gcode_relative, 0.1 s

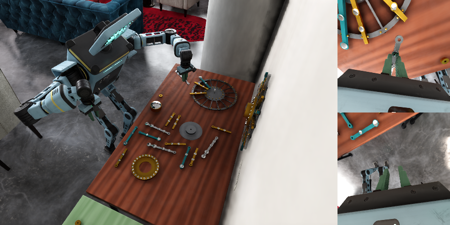R 356 -344 198, 1 0 -100, 0 -100 0, 26. L 521 348 79, 1 0 -100, -42 -91 -1, 11. Base. Camera 1160 -760 1120, -39 55 -74, 82 58 0

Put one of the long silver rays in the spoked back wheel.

T2 G91 G1 X11.7 Y2.9 Z0.3 A-0.1 B0.1 C3.9 S0.0
